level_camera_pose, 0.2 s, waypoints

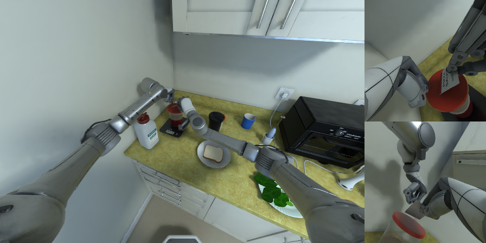R -23 429 650, -35 50 79, -20 -87 46, 0, tips 17 44 134, 18 54 135, 7 48 68, -11 46 60. L -73 462 726, 13 97 19, -53 23 -82, 0, tips 22 -47 87, 19 -51 134, 6 -47 81, -11 -43 72. Base. Head 0 41. Camera 655, 0 66 75, 100 0 0
R494607412465550579480413546000t500500500i500500500m500500500r500500500 L482616431513597519447523418000t500500500i500500500m500500500r500500500 B500500500 E500500

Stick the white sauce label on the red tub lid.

R492608418465550579480413546000t500523490i506472485m500500501r500499501 L482615432513597519446523419000m500501500
